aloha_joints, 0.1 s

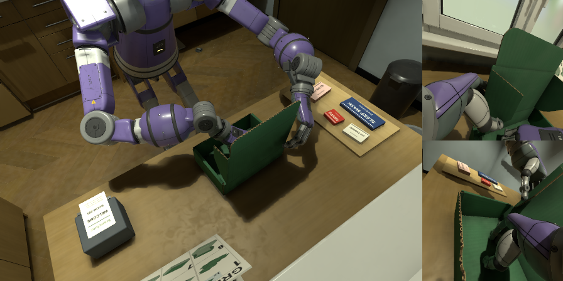R joints 81 29 -70 100 47 -58 16, 509 16 17, 0 1 -100, 65 76 1, 39, tips 15 20 123, 21 75 125, 4 74 125, -12 76 121. L joints 70 38 -37 91 77 -49 35, 600 84 132, -8 -76 -65, -99 10 0, 45, tips 14 -13 124, 21 -75 125, 4 -71 125, -13 -69 122. Torso joints 379. Base. Camera 874 -296 722, -53 29 -79, 58 81 -9
[1.215, 0.671, -0.646, 1.586, 1.337, -0.860, 0.604, 0.47, 0.014, -0.013, 0.124, 0.021, -0.075, 0.125, 0.004, -0.071, 0.125, -0.013, -0.069, 0.122, 1.408, 0.511, -1.220, 1.739, 0.822, -1.005, 0.278, 0.41, 0.015, 0.020, 0.123, 0.021, 0.075, 0.125, 0.004, 0.074, 0.125, -0.012, 0.076, 0.121, 0.379, 0.000, 0.000, 0.000]

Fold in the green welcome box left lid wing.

[1.219, 0.666, -0.647, 1.579, 1.338, -0.860, 0.601, 0.57, 0.016, -0.006, 0.123, 0.021, -0.076, 0.125, 0.004, -0.075, 0.125, -0.013, -0.075, 0.122, 1.391, 0.509, -1.232, 1.718, 0.809, -0.987, 0.270, 0.25, 0.015, 0.024, 0.123, 0.021, 0.073, 0.125, 0.004, 0.074, 0.125, -0.013, 0.076, 0.121, 0.379, 0.000, 0.000, 0.000]
